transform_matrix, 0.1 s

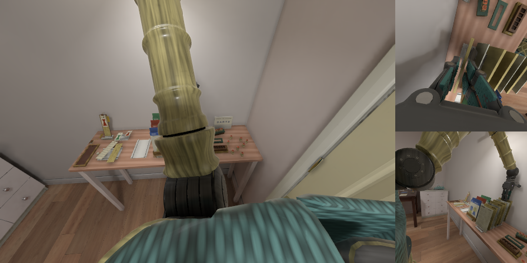R 198 -893 249, -1 4 -100, -16 99 5, 18. Head -85 41. Camera 58 -91 714, 7 -75 -66, -100 -9 0
matrix: -0.987 -0.159 -0.014 0.198 -0.159 0.986 0.044 -0.893 0.006 0.045 -0.999 0.249; gripper: 0.018
head: -1.482 0.716

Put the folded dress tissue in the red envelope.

matrix: -0.987 -0.158 -0.013 0.198 -0.159 0.986 0.043 -0.893 0.006 0.044 -0.999 0.250
head: -1.479 0.716
